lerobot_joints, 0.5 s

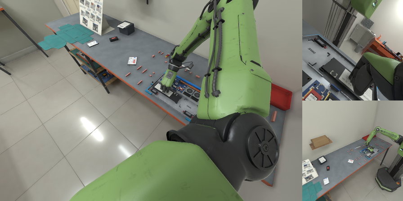R joints -63 136 89 58 30, 383 -330 27, -3 5 -100, -43 90 6, 0, tips 21 44 80, 18 45 124, 6 43 75, -10 40 66. Torso joints 624. Base. Camera 103 -34 564, 44 -27 -85, -53 -85 0
{"j1.pos": -62.6, "j2.pos": 135.7, "j3.pos": 89.2, "j4.pos": 58.1, "j5.pos": 30.2, "grip.pos": 0, "thumb_x.pos": 20.8, "thumb_y.pos": 43.9, "thumb_z.pos": 80.4, "index_x.pos": 17.7, "index_y.pos": 45.0, "index_z.pos": 123.6, "middle_x.pos": 5.9, "middle_y.pos": 43.4, "middle_z.pos": 74.7, "ring_x.pos": -9.9, "ring_y.pos": 40.1, "ring_z.pos": 66.2, "t1.pos": 624.3, "forward.pos": 0.0, "left.pos": 0.0, "turn_left.pos": 0.0}

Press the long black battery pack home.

{"j1.pos": -63.6, "j2.pos": 135.3, "j3.pos": 89.3, "j4.pos": 56.6, "j5.pos": 29.2, "grip.pos": 0, "thumb_x.pos": 20.7, "thumb_y.pos": 44.1, "thumb_z.pos": 80.4, "index_x.pos": 15.7, "index_y.pos": 54.0, "index_z.pos": 126.5, "middle_x.pos": 5.9, "middle_y.pos": 43.7, "middle_z.pos": 74.9, "ring_x.pos": -9.5, "ring_y.pos": 40.3, "ring_z.pos": 66.0, "t1.pos": 642.4, "forward.pos": 0.1, "left.pos": 0.0, "turn_left.pos": 0.0}
